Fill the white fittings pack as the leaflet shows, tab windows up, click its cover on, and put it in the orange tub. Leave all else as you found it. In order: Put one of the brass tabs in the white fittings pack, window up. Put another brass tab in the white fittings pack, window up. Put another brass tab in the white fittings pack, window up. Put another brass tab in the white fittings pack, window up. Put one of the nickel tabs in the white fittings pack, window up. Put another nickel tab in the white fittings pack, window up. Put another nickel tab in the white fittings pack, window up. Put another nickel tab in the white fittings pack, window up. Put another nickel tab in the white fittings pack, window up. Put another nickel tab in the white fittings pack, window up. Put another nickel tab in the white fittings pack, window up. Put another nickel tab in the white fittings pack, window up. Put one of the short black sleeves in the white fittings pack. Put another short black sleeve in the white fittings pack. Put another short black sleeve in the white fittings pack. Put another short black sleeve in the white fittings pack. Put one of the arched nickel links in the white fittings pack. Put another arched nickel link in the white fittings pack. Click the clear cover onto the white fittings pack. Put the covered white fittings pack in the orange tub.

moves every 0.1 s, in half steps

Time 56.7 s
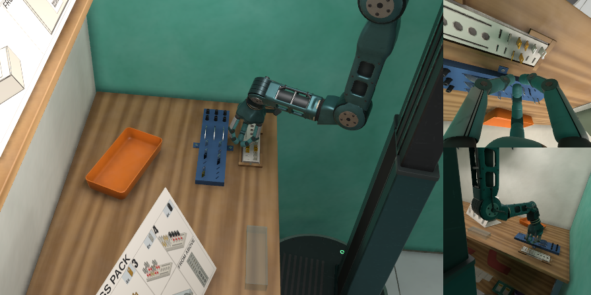C545 R529811569478596486488483402009t500487653i511507653m490506652e601744535

R409504436504446504500
R425506448504450504500
R448508463504454504500
R469508478504458504500
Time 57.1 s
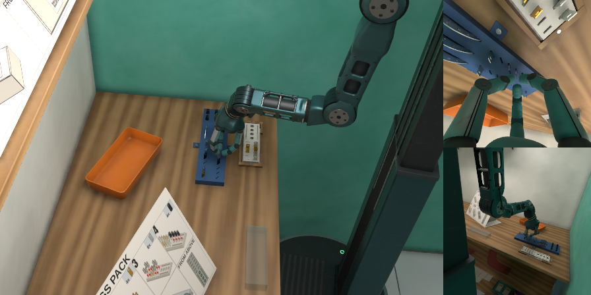C545 R515813559482597482523486404009t500487653i511507653m489506652e593743538

R485506489502472502500
hold
R498500500
hold
hold
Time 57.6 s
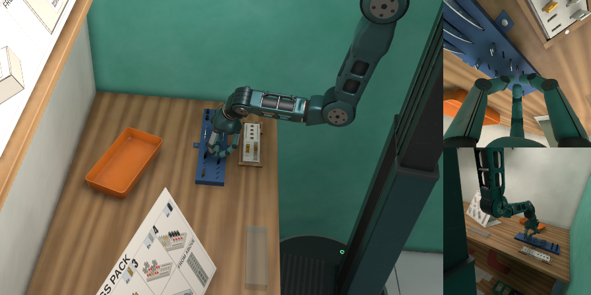C545 R514813559483597481531487406009t500487653i511507653m489506652e592743538

R502508500
R502514500
R500516500
R498512500t500503500i498499500m501499500
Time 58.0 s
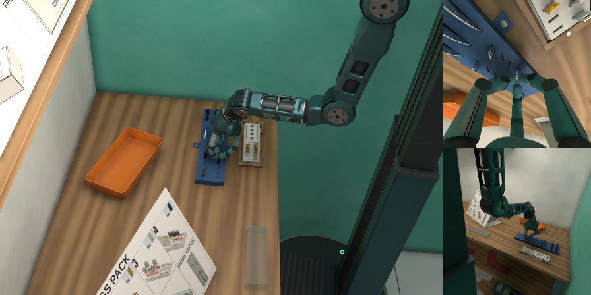C545 R514816559483597481531487406009t500487653i511507653m489507652e592743538

R500510500t500506500i496497500m504498500
hold
R500502500t500506500i495497500m504498500
Rt500501499i499500499m504498500
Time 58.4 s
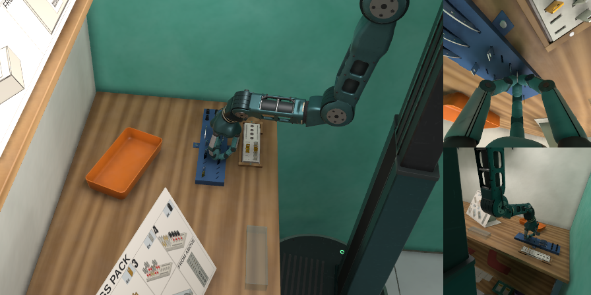C545 R514817559483597481531487406001t500492653i508505653m492505652e592743538

Ri500500499m504497500
Rt500505498i495497497m504498498
R500494500t500509496i490494495m507496495
R502484500m507496494
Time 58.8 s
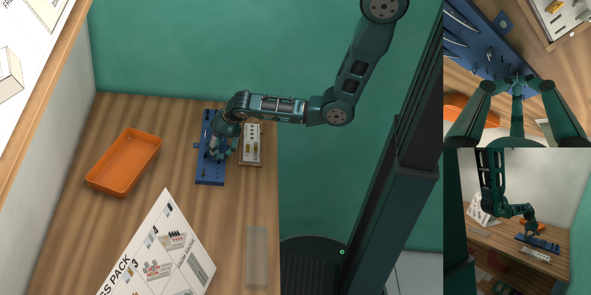C545 R514817559483597481531487406000t500492653i508504653m493504653e592743538

R502468500t500508496
R502458502498506500500t500508496
R517462515496526500500
R540474532494546498500
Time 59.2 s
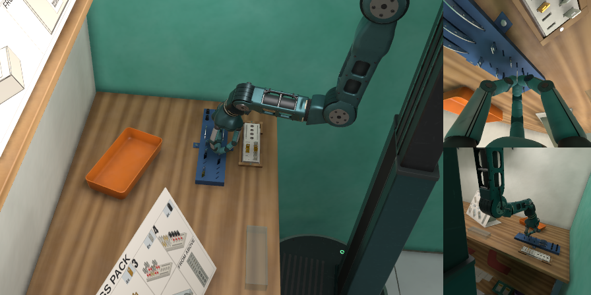C545 R514810559482597481528487405000t500493653i507504652m494504651e594743538

R569484555494558496500
R588490572494560496500
R598500581494558496500
R598506581494558496500
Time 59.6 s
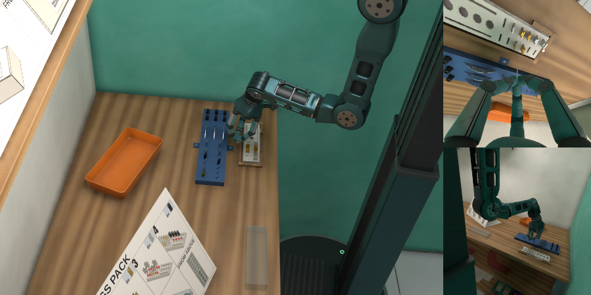C545 R531807573476596485483481403000t500493653i507504652m494504651e601744535

R581512566494560496500
R556518545494558496500
R529530525496540496500
R511538511
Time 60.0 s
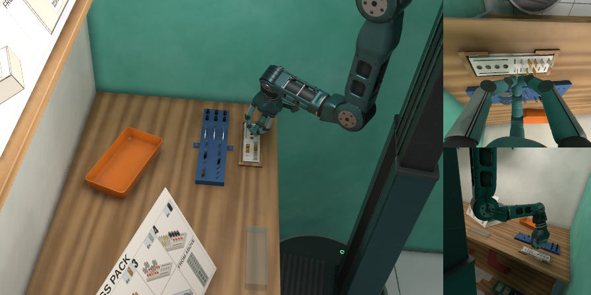C545 R544811583473596490449477417000t500493653i507504652m494504651e602744534

R502534502
R500522500
R500510498
hold
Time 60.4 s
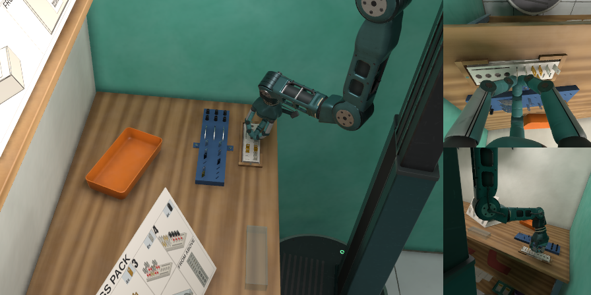C545 R544816584474596491448478418000t500493653i507504652m494504651e601744535

hold
R500500500
hold
R500502500
R500506500
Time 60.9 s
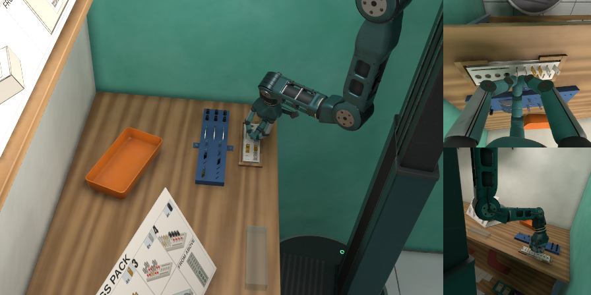C545 R544816584474596491448478418000t500493653i507504652m494504651e601744535

R500508500
R500508500
R500508500
R500508500
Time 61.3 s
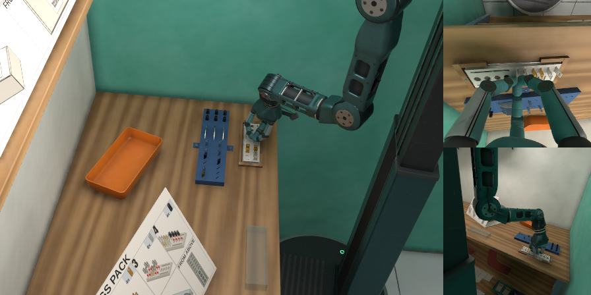C545 R544818584474596491448478418000t500493653i507504652m494504651e601744535

R500506500500502500500
hold
hold
hold
Rt500505498i496497498m504498498
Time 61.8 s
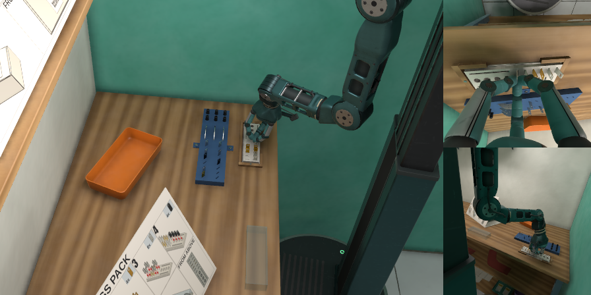C545 R544819584474596491447478418000t500493653i507504652m494504651e601744535

R500498502t500501500i499499500m501500500
Rt500499500i501500500m499500500
Rt500498499i501501499m498501500
Rt500498499i502501499m497502500
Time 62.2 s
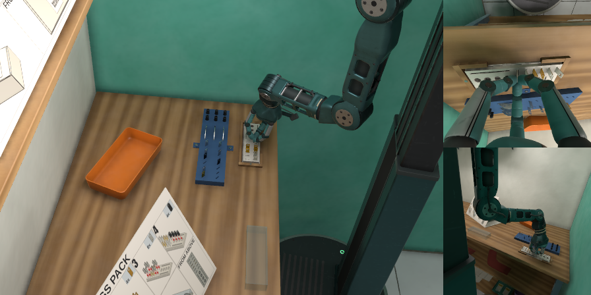C545 R544818584474596491447478418001t500491653i508505653m494504651e601744535

Rt500497499m497502500
Rt500496500i504502500m496502500
Rt500497500m499501500
R500490500
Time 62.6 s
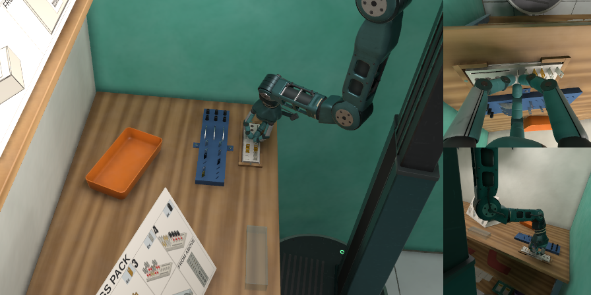C545 R544818584474596491447478418007t500487653i510506652m490506651e601744535

R498480498500498500500i503502501
R494472494502486500500i501501500
R483472489504470502500i499500500m499501501
R459478472506454502500
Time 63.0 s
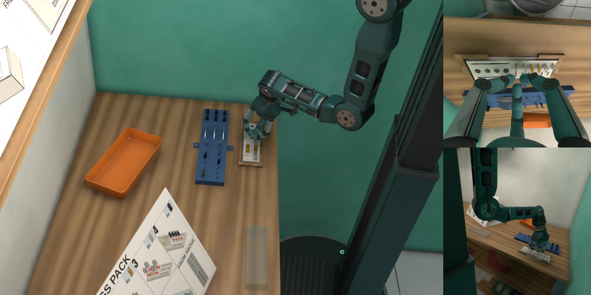C545 R543813583474596490456479413009t500487653i512507652m490506651e602744534

R432488455506444502500
R409494440506440504500
R401498435506442504500m499501500
R407502441506446504500
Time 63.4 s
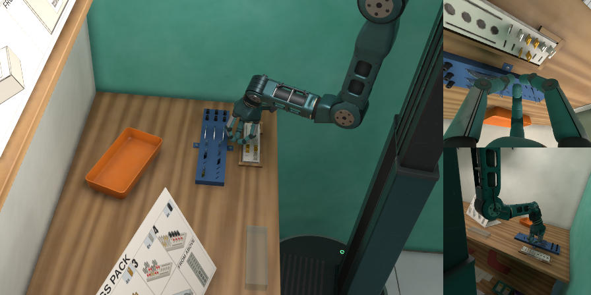C545 R526812572478596485494483402009t500487653i511507652m489506652e598744537

R426506452504452504500
R450508466502456504500
R469506480504458504500
R486504491502474502500
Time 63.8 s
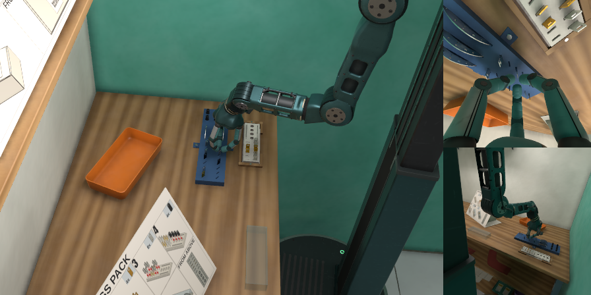C545 R514813564482597482527487405010t500487653i511507652m489507652e592743539

R498502498500490502500
hold
R500500500500500500500
R500500500
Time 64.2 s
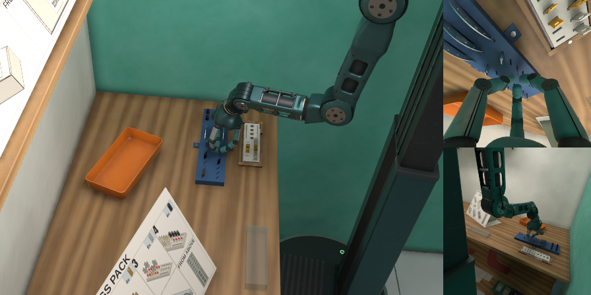C545 R514813564482597481531487406010t500487653i511507652m489507652e592743539

hold
R500502500
R500508500
R498514500
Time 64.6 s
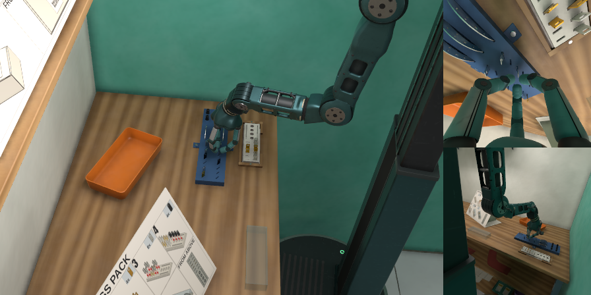C545 R514814564483597481531487406010t500487653i511507652m489507652e591743539

R498516500
R500512500t500503500i498499500m502499500
R500508500t500505500i496498500m503498500
Rt500505500
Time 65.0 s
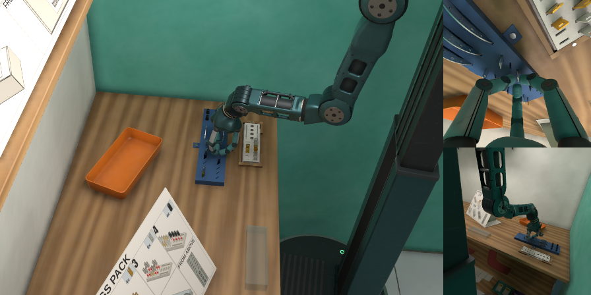C545 R514817564483597481531487406006t500489653i510506652m490506652e591743539

Rt500505500i496498500m504498500
Rt500505500i496498500m504498500
Rt500500499i500500499
Rt500503498i497498498m502499499
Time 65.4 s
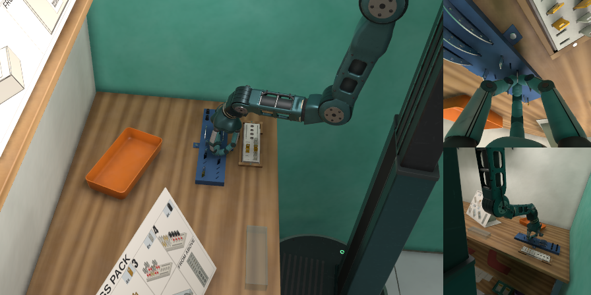C545 R514817564483597481531487406001t500492654i508505653m492504653e591743539

R500494500t500506496i493496495m506497496
R500484500t500509496i490494495m508495495
R500468500
R504458500500506500500i492495496
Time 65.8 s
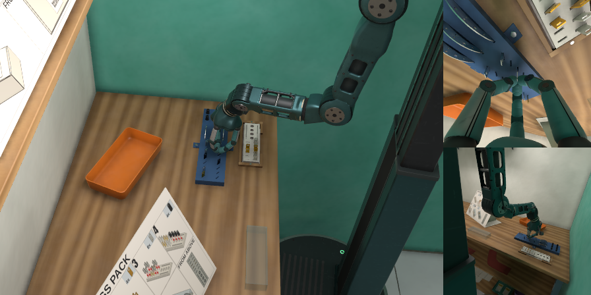C545 R514813564483597481531487406000t500493652i507504652m495503651e591743539

R514464501502526502500t500506497i493496496m503498498
R530476501506546502500m502499498
R554486503508560502500m503498498
R572492504506562502500t500507496i492495495m505497497
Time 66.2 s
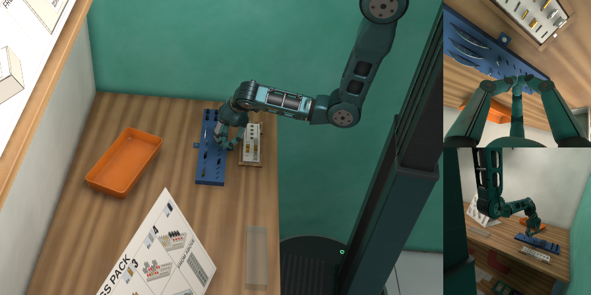C545 R520808564477597490504491400000t500493653i507504652m495503651e597744537

R580500506506562504500i492495495
R576506508506562504500i492495495
R558514505508560502500i492495495
R536520504506554502500
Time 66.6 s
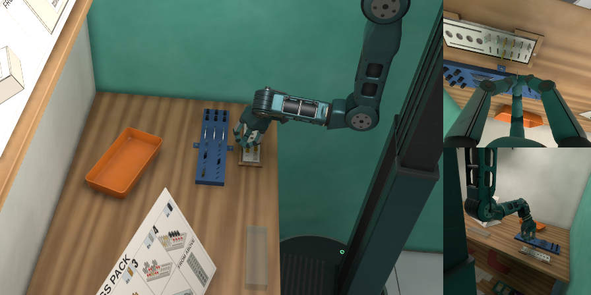C545 R535808566473596506461495408000t500493652i507504652m495503651e607743535

R516530501504534500500
R504536500t500506497i493495496m503498498
R500532500500502498500t500505498i495496497m502499499
R500520500i495496497
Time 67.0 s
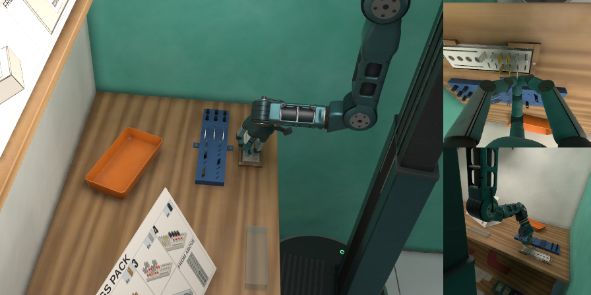C545 R537814566475596512448497415000t500493652i507504652m495503651e606743535

R500510500i495496497
Rt500506497i495496497
Ri495495497
hold
